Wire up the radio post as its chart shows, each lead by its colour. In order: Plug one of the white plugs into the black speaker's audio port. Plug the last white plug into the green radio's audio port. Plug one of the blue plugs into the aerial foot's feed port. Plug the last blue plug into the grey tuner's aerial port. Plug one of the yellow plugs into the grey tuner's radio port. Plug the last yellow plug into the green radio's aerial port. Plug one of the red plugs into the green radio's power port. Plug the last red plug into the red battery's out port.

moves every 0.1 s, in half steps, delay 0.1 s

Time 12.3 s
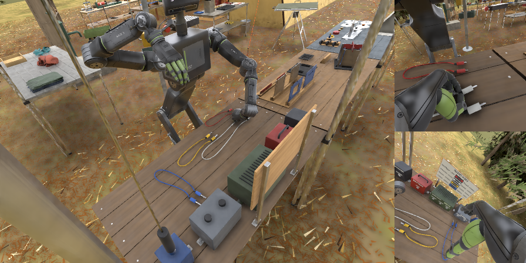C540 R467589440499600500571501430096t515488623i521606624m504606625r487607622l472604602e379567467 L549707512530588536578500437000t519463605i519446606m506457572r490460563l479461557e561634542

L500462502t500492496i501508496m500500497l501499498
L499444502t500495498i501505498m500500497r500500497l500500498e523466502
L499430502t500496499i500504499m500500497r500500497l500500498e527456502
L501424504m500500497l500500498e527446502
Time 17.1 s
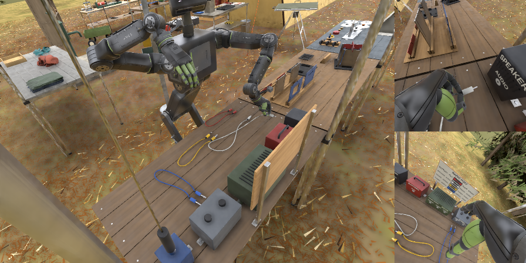C540 R477589431499600500572501430096t515488623i521606624m504606625r487607622l472604602e389567458 L587694494520587455437476426000t518463606i519446608m507455563r490457556l478458551e590604549

L512508491499512502500t501493497i501507496
L509500494t500495498i499505497
L505498497i500505497
L504498499
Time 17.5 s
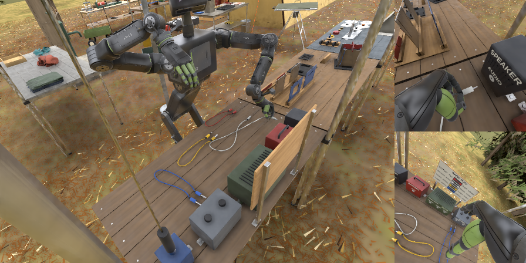C540 R477589431499600500572501430096t515488623i521606624m504606625r487607622l472604602e389567458 L589696492515587453432474431000t518463606i519446608m507455563r490457556l478458551e591604550

hold
L500498502
hold
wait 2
L515500492
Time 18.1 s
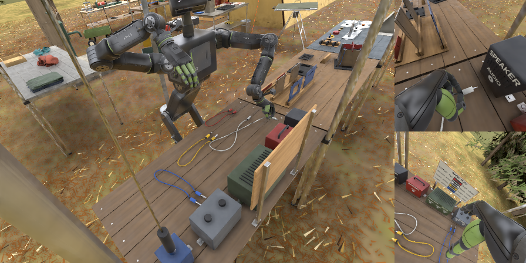C540 R477589431499600500572501430096t515488623i521606624m504606625r487607622l472604602e389567458 L589696492515587453432474431000t518463606i519446608m507455563r490457556l478458551e591604550

L531502482
L536502479500500502500e495494489
L534502481e486472470
L525500485500498500500e486466467
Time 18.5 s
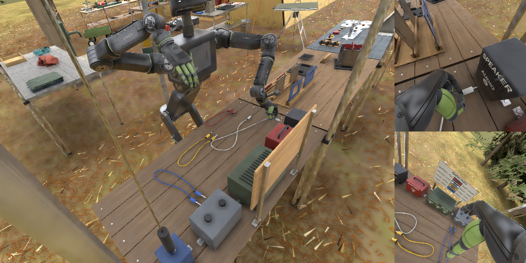C540 R477589431499600500572501430096t515488623i521606624m504606625r487607622l472604602e389567458 L596697488514587453432474431000t518463606i519446608m507455563r490457556l478458551e589602547

L514496490t501494497i501506497e485474475
L507498496e489488480
L507496496e490484484
L508498498e490486484
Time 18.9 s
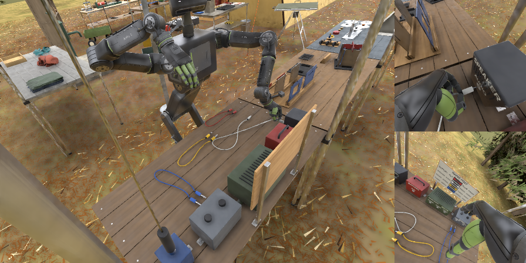C540 R477589431499600500572501430096t515488623i521606624m504606625r487607622l472604602e389568458 L599697485515587453433474430000t518463606i519446608m507455563r490457556l478458551e587599543

L506498499e493494489
L504498499e497498495
Le497498495
hold
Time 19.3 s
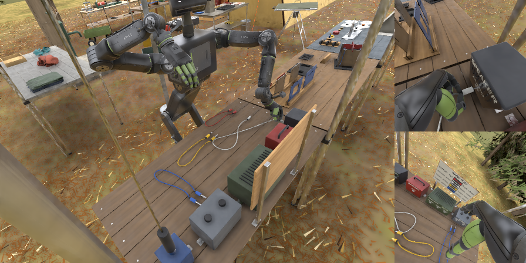C540 R477589431499600500572501430096t515488623i521606624m504606625r487607622l472604602e389567458 L600697484515587453433474431000t518463606i519446608m507455563r490457556l478458551e586596541

Li501507496
Lt501492496i502508495
L504496499t501490495i502509494e494492491
L507494494t501489494i502510494e487486483
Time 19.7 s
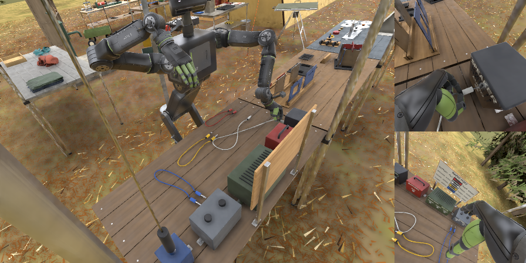C540 R477589431499600500572501430096t515488623i521606624m504606625r487607622l472604602e389567458 L600697484515587453433474430000t518463606i520446608m507455563r490457556l478458551e585595540

L508494492t501488494i501512493e482478478
L513494493e479478474
L510498491e482488478
L510496489e488496484
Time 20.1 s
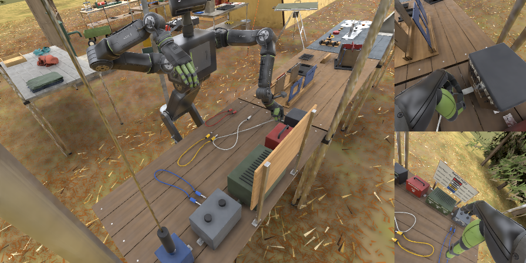C540 R477589431499600500572501430096t515488623i521606624m504606625r487607622l472604602e389567458 L601697483514587454433474430000t517462606i519446608m507455563r490457556l478458551e581592535

Le494500491
L510494491
hold
hold
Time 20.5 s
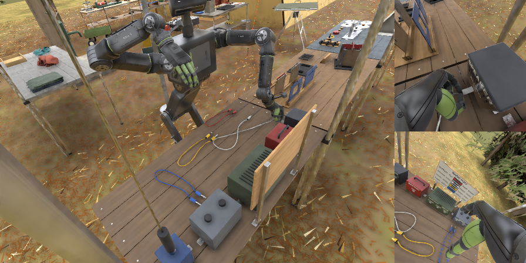C540 R477589432499600500572501430096t515488623i521606624m504606625r487607622l472604602e389567458 L601697483514587454433474430000t517462606i519446608m507455563r490457556l478458551e581591535

L512492489
L511490487
hold
hold
hold
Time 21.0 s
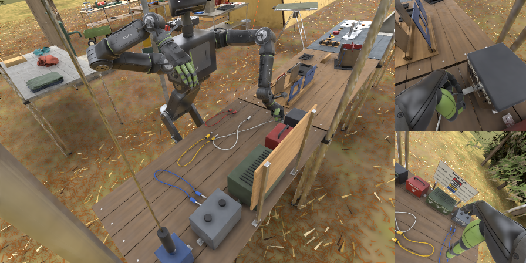C540 R477589432499600500572501430096t515488623i521606624m504606625r487607622l472604602e389567458 L601696483514587454433474430000t518462606i519446608m507455563r490457556l478458551e580591535

L513492486497500497500
L515490484
hold
hold
L511490487
L513488486
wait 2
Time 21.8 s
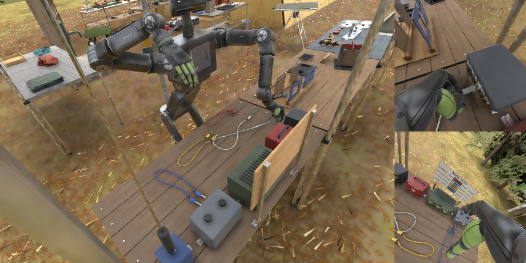C540 R477589432499600500572501430096t515488623i521606624m504606625r487607622l472604602e389567458 L601696482515587454433474430000t518462606i519445608m507455563r490457556l478458551e580591534

L513488485497502497500
L513486485
hold
hold
L512486483
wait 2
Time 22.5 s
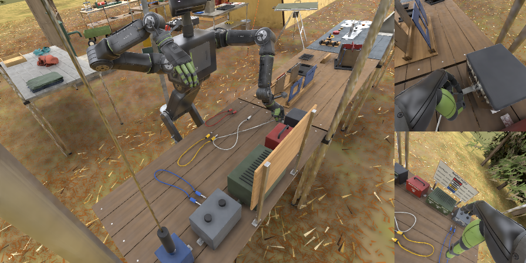C540 R477589432499600500572501430096t515488623i521606624m504606625r487607622l472604602e389567458 L601696482515587453433474430000t518461606i519444609m507455563r490457556l478458551e580591534

L514484480492500494500
L516484480489498490500e503502503
L519484477487498489500e505508505
L523484476487498489500e505508505
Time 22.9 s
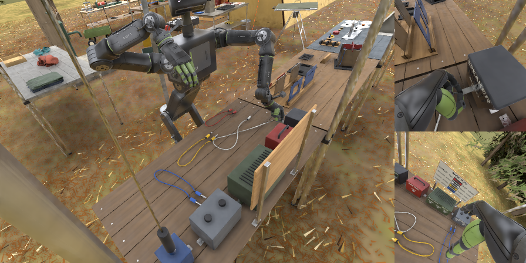C540 R477588432499600500572500430096t515488623i521606624m504606625r487607622l472604602e389567458 L601696482519584450433474430000t518460606i518444609m507455563r490457556l478458551e581593535

L522484474491500490500e505512505
L522484472e505512505
L521482470e503504503
Le503502503
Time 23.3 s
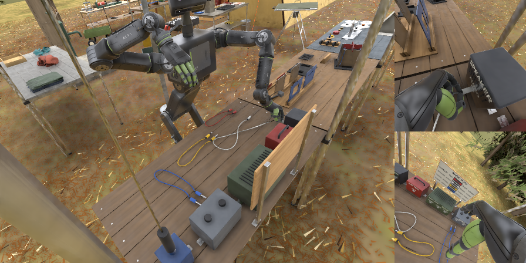C540 R476588432499600500572500430096t515488623i521606624m504606625r487607622l472604602e389567458 L601696482522582448433474430000t518460606i518443609m507455563r490457556l478458551e582595536

L522480472e506506507
L524480473e506504509
Le506504509
hold
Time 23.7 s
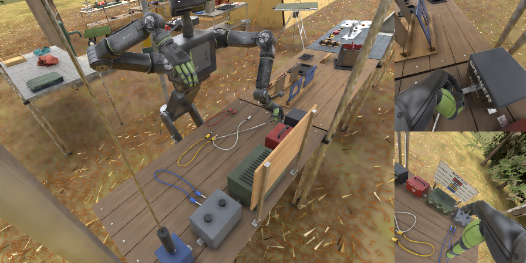C540 R476588432500600500572500430096t515488623i521606624m504606625r487607622l472604602e389568458 L601696482522583448433474430000t518460606i518443609m507455563r490457556l478458551e583597538

Le503502503
hold
hold
hold
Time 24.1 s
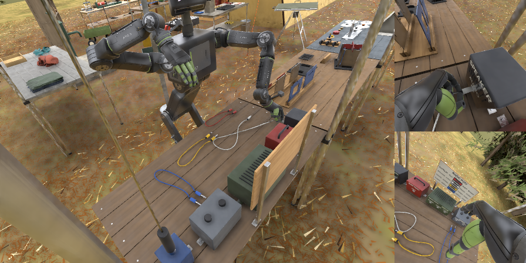C540 R476588432499600500572500430096t515488623i521606624m504606625r487607622l472604602e389567458 L601696482522583448433474430000t518460606i518443609m507455563r490457556l478458551e584598539

L526480471
L527480469e503504505
Le506512509
Re500500500 L503502497500500500500e497494495
hold
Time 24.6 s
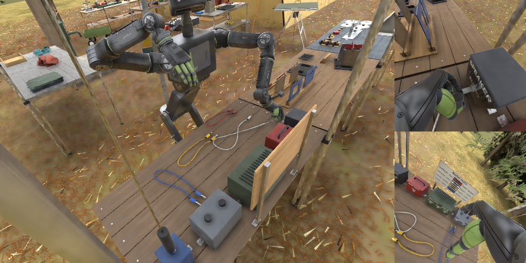C540 R476588432500600500572500430096t515488623i521606624m504606625r487607622l472604602e389567458 L601696482522582448433474430000t518460606i518443609m507455563r490457556l478458551e585600540

hold
L503496495
hold
hold
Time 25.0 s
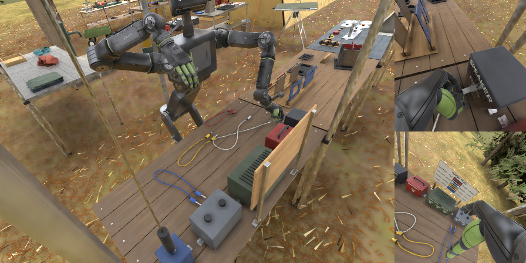C540 R477589431499600500572501430096t515488623i521606624m504606625r487607622l472604602e389567458 L601697482522583449434474430000t518460606i519444609m507455563r490457556l478458551e585598539

L501496498e503504505
Le506510509
L500496498
Le506506507
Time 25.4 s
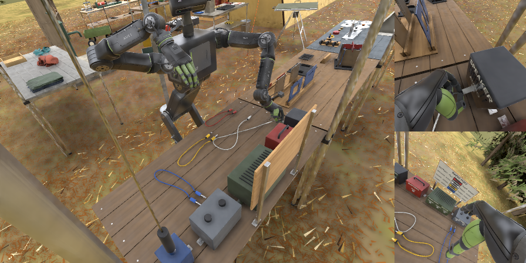C540 R477589431499600500572501430096t515488623i521606624m504606625r487607622l472604602e389567458 L601697482522583449434474430000t518461606i519444609m507455563r490457556l478458551e585599540

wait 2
L500496500
hold
Li502513492
Lt501497497i501506495m500501504r500502502l501501502
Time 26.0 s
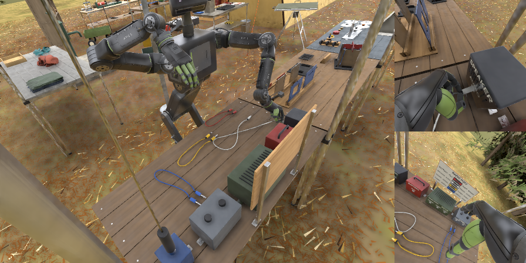C540 R477589431499600500572501430096t515488623i521606624m504606625r487607622l472604602e389567458 L601697482522583449433474430000t518461606i519444609m507455563r490457556l478458551e586600541

Lt500505501i499496498m500502508r500502506l501502506
Lt500510501i499491499m500500506l500502505
L498496500t499511502i498491500m500500506r500501504l500501503
Lt499506500m500500505r500500502l500500502
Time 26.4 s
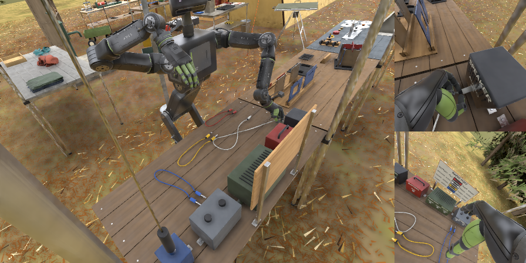C540 R477589431499600500572501430096t515488623i521606624m504606625r487607622l472604602e389567458 L601696481522583448433474430005t518467607i518438607m507456570r490459561l478461556e586600541

Li500499500r500500502
Lr500500502l501500502
Lr500500502
Lr500500502l501500502
L497494505
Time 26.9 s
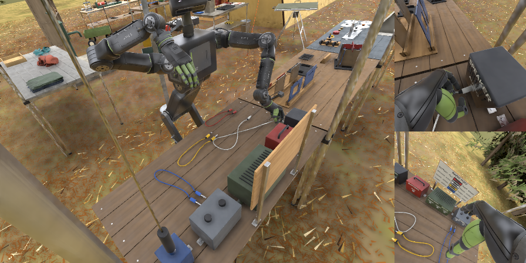C540 R477589431499600500572501430096t515488623i521606624m504606625r487607622l472604602e389567458 L601696482522583448433474430010t517471607i518435608m507457574r490459565l479461559e586600541

L492484510
L482468521
L469450532
L459436543
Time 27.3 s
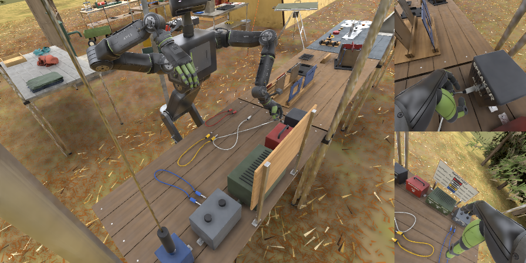C540 R477589431499600500572501430096t515488623i521606624m504606625r487607622l472604602e389567458 L598692485522583448433474430010t517471607i518435608m507457574r490459566l479461560e587597543

L452432549
L456440546
L469458532
L482476519
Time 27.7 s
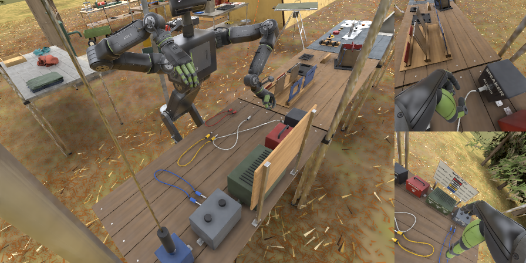C540 R477589432499600500572501430096t515488623i521606624m504606625r487607622l472604602e389567458 L588678494522583448433474430010t517471607i518435608m507457574r490459566l479461560e589586549

L494490508
hold
hold
hold
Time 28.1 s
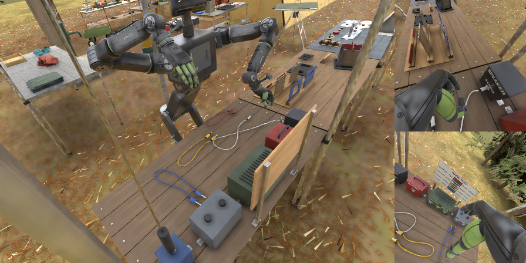C540 R477589431499600500572501430096t515488623i521606624m504606625r487607622l472604602e389567458 L587677495522583448433474430010t517471607i518435608m507457574r490459566l479461560e589584550

B500499500
B499494500
L499498502 B498485500
B496476500
B495468500
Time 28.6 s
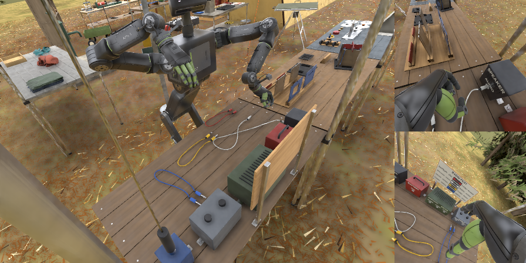C540 R475588430499600500572501430096t515488623i521606624m504606625r487607622l472604602e384568454 L584677493521583448433473430010t517471607i518435608m507457574r490459566l479461560e584584546

B494460500
B493454500
B492450500
B492446501
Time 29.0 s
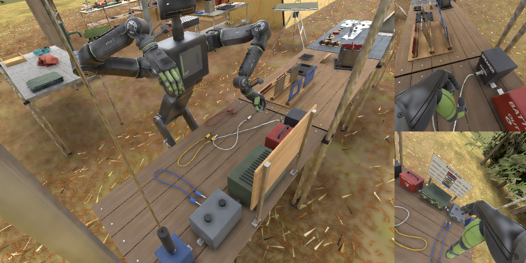C540 R461589420499600500572501430096t515488623i521606624m504606625r487607622l472604602e373568446 L571677483522583448433474430010t517471607i518435608m507457574r490459566l479461560e573584538

B492443501
B491442500
B491443500
B492444500
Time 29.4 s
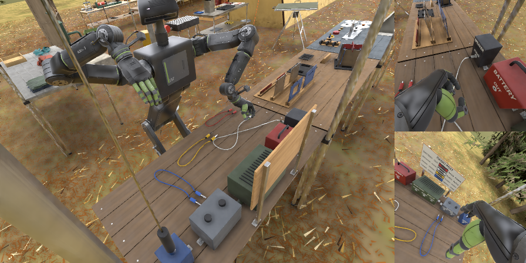C540 R441589404499600500572501430096t515488623i521606624m504606625r487607622l472604602e353567431 L551677468522583448433474430010t517471607i518435608m507457574r490459566l479461560e553584523

B492446500
B492451500
B493456500
B495463500
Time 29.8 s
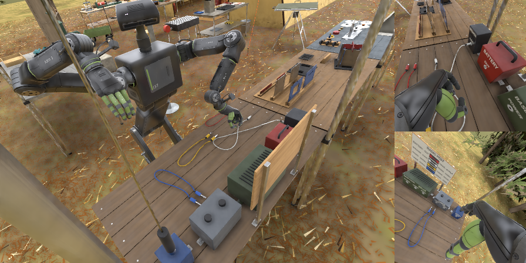C540 R422589389499600500572501430096t515488623i521606624m504606625r487607622l472604602e334567416 L532677454522583449433474430010t517471607i518435608m507457574r490459566l479461560e534584509

B496470500
B497478500
B498487500
hold
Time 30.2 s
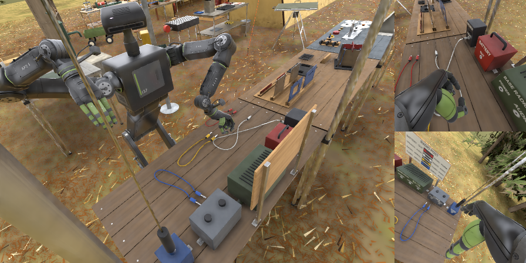C540 R411589381499600500572501430096t515488623i521606624m504606625r487607622l472604602e323567408 L521677445522583449433474430010t517471607i518435608m507457574r490459566l479461560e523584500

hold
hold
hold
hold
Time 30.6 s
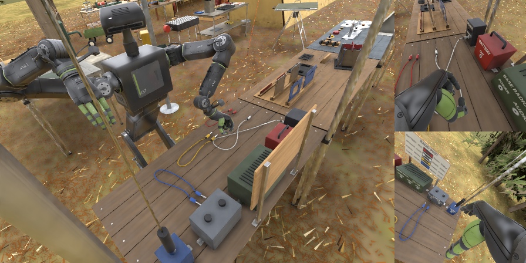C540 R411589381499600500572501430096t515488623i521606624m504606625r487607622l472604602e322567407 L521677445522583448434474430010t517471607i518435608m507457574r490459566l479461560e522584500

hold
hold
hold
hold
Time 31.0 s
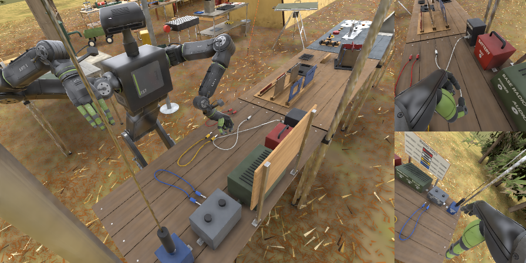C540 R410589380499600500572501430096t515488623i521606624m504606625r487607622l472604602e322567407 L520677444522583448433474430010t517471607i518435608m507457574r490459566l479461560e522584499

hold
L506500515502490500500
L514502530504480499500
L526506547503466497500e513522517
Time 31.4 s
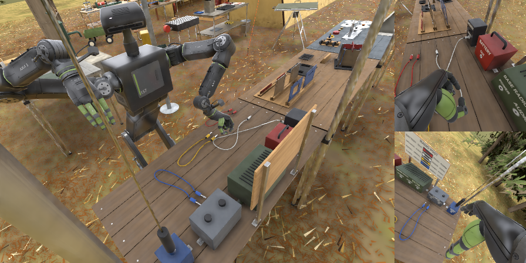C540 R410589381499600500572501430096t515488623i521606624m504606625r487607622l472604602e322567407 L521677447525583451437475426010t517471607i518435608m507457574r490459566l479461560e523584500

L537510565505452497500e519538528
L543512574508446498500e518532531
L544512576508446498500e520540540
L544512576510446500500e518538541
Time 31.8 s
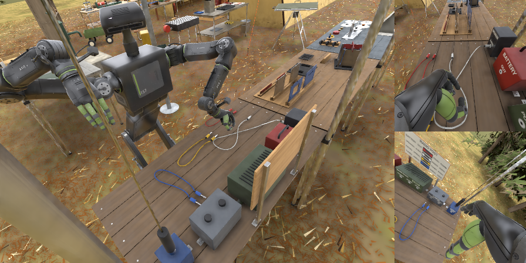C540 R411589381499600500572501430096t515488623i521606624m504606625r487607622l472604602e322567407 L529679459539585464462479410010t517471607i518435608m507457574r490459566l479461560e526590505

L544512576510444500500
L543512574508444500500
L543512574509444502500
L543512574509446504500
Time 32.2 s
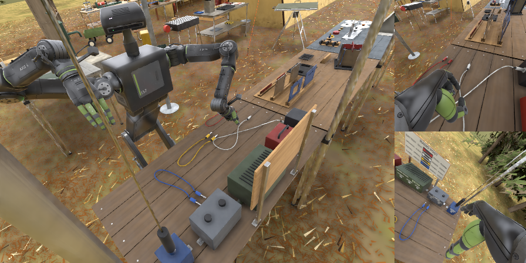C540 R410589381499600500572501430096t515488623i521606624m504606625r487607622l472604602e322568407 L539682476550586489503486401010t517471607i518435608m507457574r490459566l479461560e529596513

L544512576507446504500
L545516575507446504500
L543524572508446506500
L535538559506446507500e500532506
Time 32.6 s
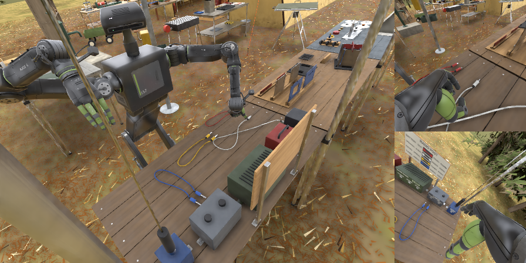C540 R411589381499600500572501430096t515488623i521606624m504606625r487607622l472604602e322568407 L549685493546588515543493410010t517471607i518435608m507457574r490459566l479461560e531601521

L525550543505448505500
L514544521503460505500
L504530507503476503500
L500512500500488500500
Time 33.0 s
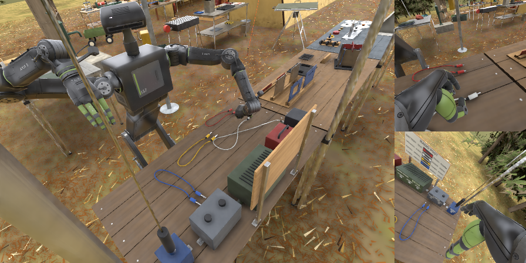C540 R411589381499600500572501430096t515488623i521606624m504606625r487607622l472604602e322567407 L554696504531589535575500434010t517471607i518435608m507457574r490459566l479461560e530611520

hold
hold
hold
L506510507500502500500t501498500
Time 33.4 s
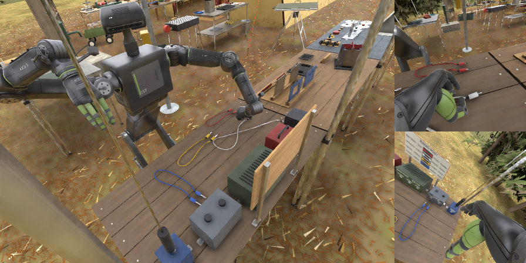C540 R410589381499600500572501430096t515488623i521606624m504606625r487607622l472604602e322568407 L554697504530588536577500436010t517471607i518435608m507457574r490459566l479461560e530612519

L511522512t500497499i500503499m500500499l500500499
L512528514500502500500t500498500i500503500m500499500l500500499
L512526514500504500500t500497499i500504499m500500499r500500499
L507526511t501500500i500500501m500500501r500500501l500500501
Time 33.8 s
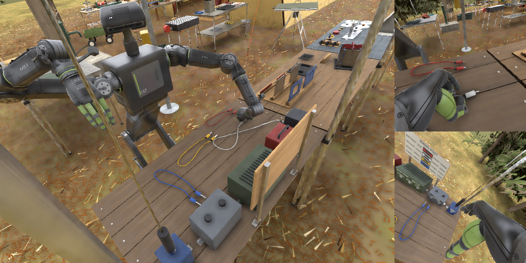C540 R411589381499600500572501430096t515488623i521606624m504606625r487607622l472604602e322567407 L556701505530588536577500436007t517469606i518437607m507457573r490459566l479461559e529615519

L501524504t501497499i501504499m500500499r500500499l500500499
L498518500500500500500t500501501i500499501m500500501r500500501l501500500
L498512500i500499500
Ll500500501
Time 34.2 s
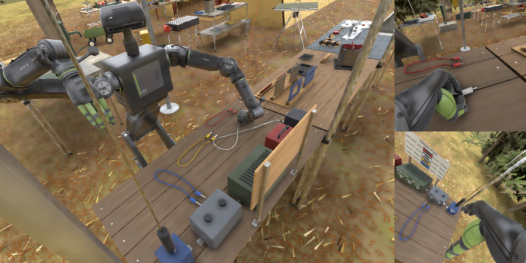C540 R411589381499600500572501430096t515488623i521606624m504606625r487607622l472604602e322567407 L557706506531588536576500435003t518467606i518440607m507457573r490459565l479461559e528619517

Li499498501
Li499498501
Lt498502501
Lt499497501i500503501
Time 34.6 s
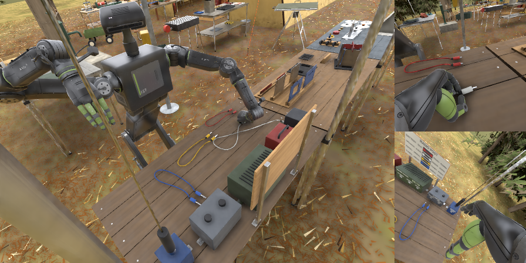C540 R410589381499600500572501430096t515488623i521606624m504606625r487607622l472604602e322567407 L557707506531588536576500435004t518467606i518439607m507457574r490459566l478461560e528619517

hold
Lt499497501i500504501
Lt499497500i500504500
Li501504500
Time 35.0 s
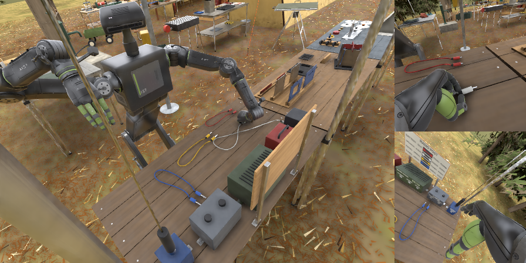C540 R410589381499600500572501430096t515488623i521606624m504606625r487607622l472604602e322567407 L557706506531588536576500435000t519464606i518442607m507457574r490459566l478461560e528619517

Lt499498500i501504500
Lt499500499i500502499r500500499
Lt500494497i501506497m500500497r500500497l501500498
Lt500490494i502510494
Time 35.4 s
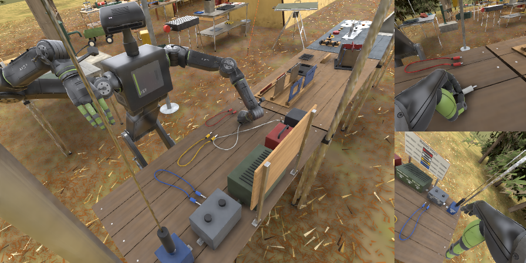C540 R410589381499600500572501430096t515488623i521606624m504606625r487607622l472604602e322567407 L557707506531588536576500435000t519464606i519445607m507457574r490459566l478461560e528619517

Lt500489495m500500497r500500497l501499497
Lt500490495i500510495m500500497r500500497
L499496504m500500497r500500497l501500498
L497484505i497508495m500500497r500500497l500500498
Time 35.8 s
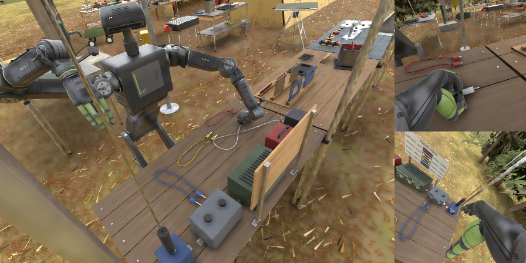C540 R411589381499600500572501430096t515488623i521606624m504606625r487607622l472604602e322567407 L557707506531588536576500435000t519462605i524447607m507457570r490459562l479460557e528619517

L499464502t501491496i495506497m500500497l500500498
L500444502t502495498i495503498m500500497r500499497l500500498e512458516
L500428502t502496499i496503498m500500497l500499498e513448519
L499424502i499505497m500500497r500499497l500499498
